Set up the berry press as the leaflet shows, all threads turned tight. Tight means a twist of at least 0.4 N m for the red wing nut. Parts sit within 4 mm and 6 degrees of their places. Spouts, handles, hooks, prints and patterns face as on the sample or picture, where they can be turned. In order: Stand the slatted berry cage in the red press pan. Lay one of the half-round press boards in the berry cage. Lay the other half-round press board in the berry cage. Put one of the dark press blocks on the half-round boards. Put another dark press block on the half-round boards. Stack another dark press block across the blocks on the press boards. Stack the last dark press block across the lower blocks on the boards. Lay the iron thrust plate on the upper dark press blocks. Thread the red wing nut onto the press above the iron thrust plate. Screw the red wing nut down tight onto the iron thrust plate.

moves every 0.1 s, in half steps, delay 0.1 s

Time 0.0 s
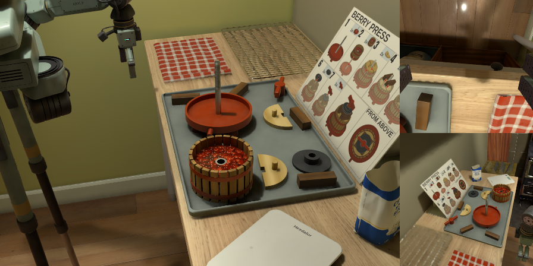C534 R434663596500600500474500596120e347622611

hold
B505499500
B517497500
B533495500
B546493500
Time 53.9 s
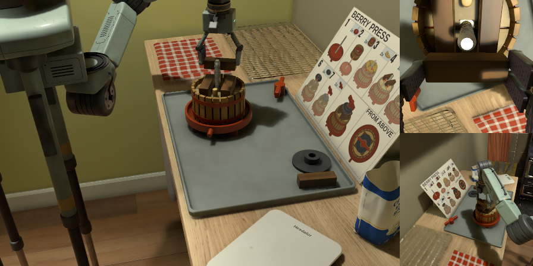C534 R506641559500600500403500524092e439608612

R498522496
R500522498498500500500
R500520498
R500516498
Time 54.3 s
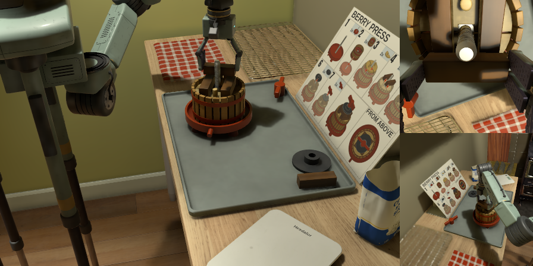C534 R506645558499600499403500524092e439610613

R500508500
hold
hold
hold
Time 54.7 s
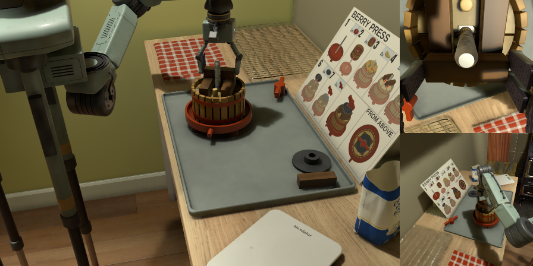C534 R506647558500600499403500524092e439611614

R500500500500500500510
R500500500500500500508
hold
hold
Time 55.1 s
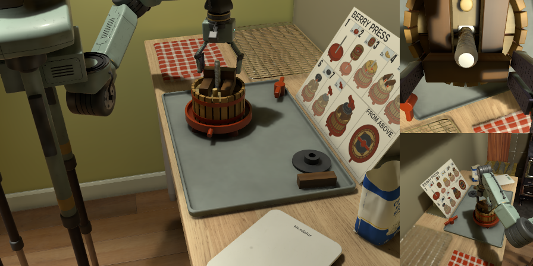C534 R506647558500600499403500524100e439611614

hold
hold
R500486500
R502470498500500500509
R509452484e529492485
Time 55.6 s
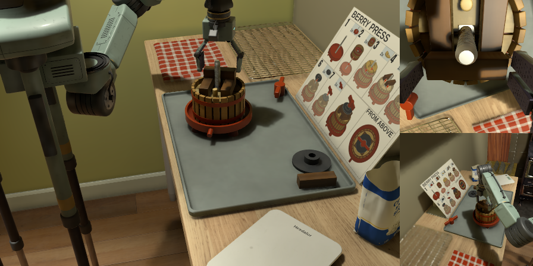C534 R506645558500600499403500524100e439611613

R523442467500498500500e551488474
R543450438500496500500e568474453
R558466413500494500500e593484440
R568484399500490500500e601492429
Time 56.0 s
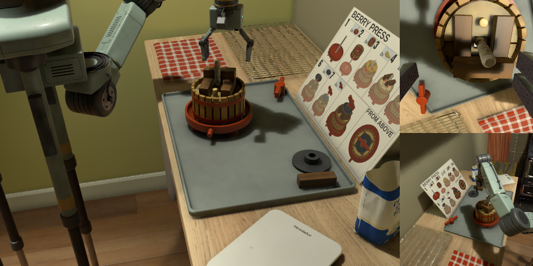C534 R515633546499600498402500521109e454607604

R570498399500488500500e599502426
R568504401502490498500e593508422
R568510399502490498500
R568512397500490498500
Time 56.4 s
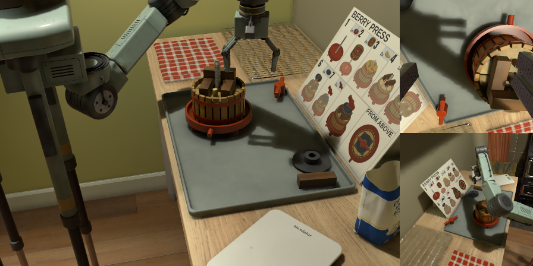C534 R529634524499600500401499513109e474607586

R570510399500490498500
R570512399500488498500
R571514397500488498500e551504390
R570518401500490496500e543508388
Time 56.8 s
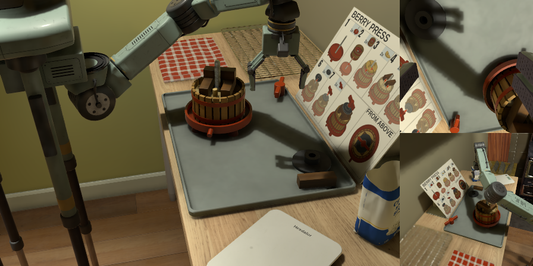C534 R542636504498600500400498506109e485607569

R566524403500490496500e539518384
R568538403500488498500e533532380
R564552409500488498500e527536385
R549564430500490496500e520536417
